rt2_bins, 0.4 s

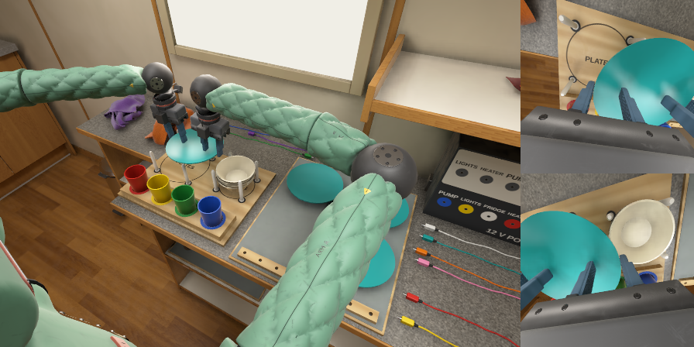R 707 179 160, 0 7 -100, 0 -100 -7, 45. L 707 324 160, 0 -8 -100, 0 -100 8, 45. Base. Camera 137 -334 765, 62 37 -69, 49 -87 -3

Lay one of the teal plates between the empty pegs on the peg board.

0 138 188 110 128 128 128 154 138 187 111 128 128 128 153 128 128 128
